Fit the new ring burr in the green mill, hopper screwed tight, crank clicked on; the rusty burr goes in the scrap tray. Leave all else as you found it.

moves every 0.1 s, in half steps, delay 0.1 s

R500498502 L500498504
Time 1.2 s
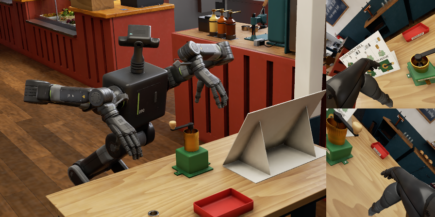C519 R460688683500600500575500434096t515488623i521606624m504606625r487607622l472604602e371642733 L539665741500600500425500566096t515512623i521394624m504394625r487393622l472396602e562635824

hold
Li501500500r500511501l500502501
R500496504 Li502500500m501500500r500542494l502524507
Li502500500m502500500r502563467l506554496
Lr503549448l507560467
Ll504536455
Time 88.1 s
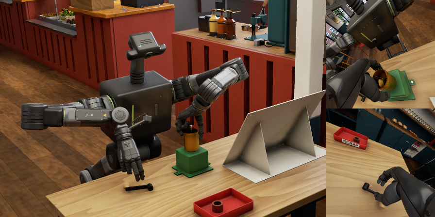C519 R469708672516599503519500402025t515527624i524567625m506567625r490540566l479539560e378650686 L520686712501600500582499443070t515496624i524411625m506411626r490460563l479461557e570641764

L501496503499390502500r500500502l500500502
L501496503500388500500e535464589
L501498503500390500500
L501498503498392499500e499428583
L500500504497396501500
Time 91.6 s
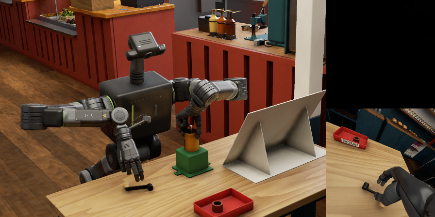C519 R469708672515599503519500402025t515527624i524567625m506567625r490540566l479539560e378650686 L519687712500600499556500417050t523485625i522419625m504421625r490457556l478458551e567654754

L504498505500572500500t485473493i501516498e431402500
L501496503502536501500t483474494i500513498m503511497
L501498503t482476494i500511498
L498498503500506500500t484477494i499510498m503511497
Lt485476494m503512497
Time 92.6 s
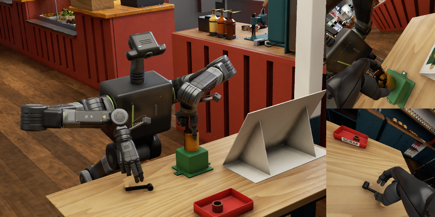C519 R468711673515599503520500402025t515527624i524567625m506567625r490540566l479539560e377652686 L520686712500600500510500401051t523486625i524420625m504420625r490457556l478458551e554635753

R500534504 L499484502499492502500t498501500i500498500m500498500
R501530503t500501500m500499500 L501468503499480502500t499503500i500496500m500496500e499484509
R501518503t500505500i500496500m500495500 L502456504500470500500t496510500i500492500m501491500r500502504l500501504e499478513
L502448504500464500500t495508500i499493500m502493500r500501503l500501503e502478518
Rt500504500i500496500m500495500 L502448504500462500500t495505500m502497500r500502506l501502506e504480517
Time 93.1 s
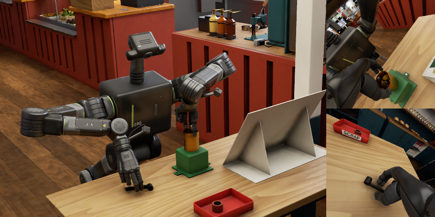C519 R467719673515599504521500402022t515529624i524566625m506565625r490540566l479539560e378655684 L519681712500600500521500402063t521492625i525414626m504414625r490457557l478459552e554632755

Rt500504500i500496500m500495500 L504448505498462499500t496499500i499501500m501501500r500502507l501502506
Rt500504500i500496500m500495500 L512452510500460500500t498492500i500507500m501507500
Rt500504500i500496500m500495500 L525458516500460500500t499489500i500511500m500512500l500500502e534498529
Rt500504500i500496500m500495500 L536470521500460500500t500489500i500511500m500512500r500500501e545504537
Rt500504500i500496500m500495500 L543484525500462500500t500490500i500511500m500511500e548502543
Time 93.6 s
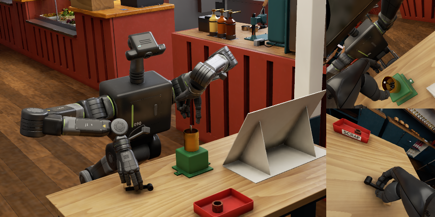C519 R467719673515599504521500402008t515536624i524559625m506557625r490540566l479539560e378656684 L522669713500600500554500416058t515490625i524417626m506417625r490460565l479461559e558628761

Rt500502500i500496500m500501500 L544490528500462500500t500491500i500505500m500505500e545496548
Rt500499499i500496500m500501499 L544494528500462500500t500497500i500504500m500504500e545500553
R501494503t500502499i500498500m500498499 L545496527499462502500t500501500i500501500m500501500e545504553
R501488503t500507498i499499499m500495499r500500499 L548496526499462502500t500497499i500504499m500504499e547514552
R502470501t501512497i499498498m499494498r500500497l500500498 L546496528500462500500t500499500i500501500m500501500e545516553
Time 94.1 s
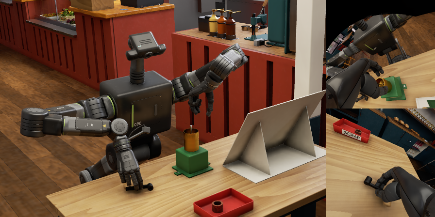C519 R467719673515599504521501402004t515536624i524555626m507556625r490540566l479539560e378656685 L533667720500600500579500439037t515480625i524428626m506428625r490460566l479461560e570628774

R499454502t501514496i499496498m499493497 L545498529500462500500t500499500m500499500e539512554
R499456502t501512496i499495498r500500497l501500497 L544494528500462500500t500499500m500499500
Ri499494498r500500497 L545494527500462500500t500499500
R501494503499498502500r500500497l501501498 L543496525500464500500e531520551
Rr500500497l500500498 L540496523500468500500e529522547
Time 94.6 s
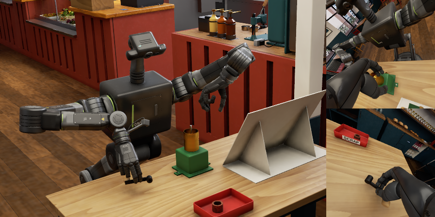C519 R467712673515599504521500402002t516539624i524556625m506555626r490540562l479539556e376653686 L544666726500600500595500469035t515478624i524429626m506429625r490460566l479461560e579631789

L527498517500476500500
Rr500501497l500500498 L511496509
hold
R499498502l500501498
hold
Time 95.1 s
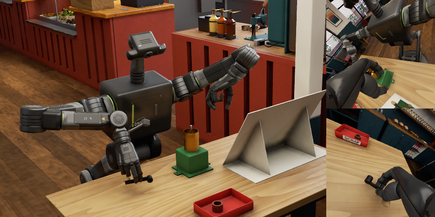C519 R467712673515599503521500402002t515538624i524555625m506555626r491541558l479540553e377653686 L550666729500600500599500486034t515478624i524429626m506429625r490460566l479461560e584634796

Rr499501499l500501498 L501498503
R501490503
R502470504503500499500
R507448504508500503500r500502499l500501500
R513424509520498506500
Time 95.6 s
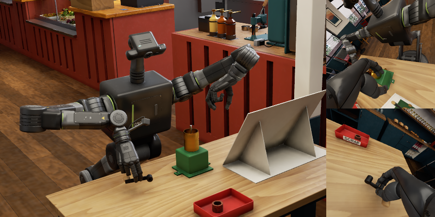C519 R468710673515599504521501402002t515538624i524555625m506555626r490542557l478541551e377652686 L550666729500600500599500485034t515478624i524429626m506429625r490460566l479461560e583634796

R523412512530496510500e531448501
R530416517536494511500e540444497
R532430521536494511500
R534440522538494511500
R531450522538494511500t500510496m499493496
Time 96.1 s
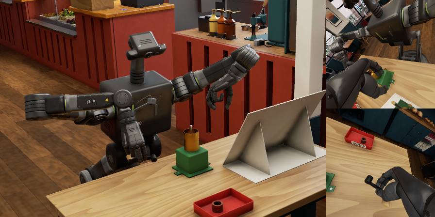C519 R473691677507596528524526406002t515538624i524555625m506555626r490543556l478542551e384641686 L550665729500600500599500485034t515478624i524429626m506429625r490460566l479461560e583633796

R532456521538494511500
R532458521537494509500
R532462521536496511500
R531466522536496511500
R532468523537494512500e560488491
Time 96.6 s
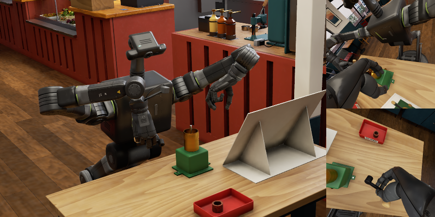C519 R481679683496581558524557422002t515538624i524555625m506554625r490543556l478542551e398635683 L550666729500600500599500485034t515478624i524429626m506429625r490460566l479461560e583633796

R532470523538494511500
R532472523538494511500
R532476523536496511500
R534478524536494511500
R535480527537494509500
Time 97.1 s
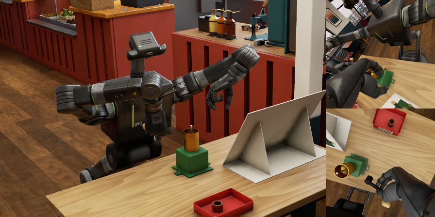C519 R489671690485557581520582446002t515538624i524555625m506554625r490543556l478542551e414635680 L550666729500600500599500485034t515478624i524429626m506429625r490460566l479461560e584634796

R535484527538496511500
R536486528538496511500
R538490529537494512500e565520499
R540496533537494512500
R545502537536494511500
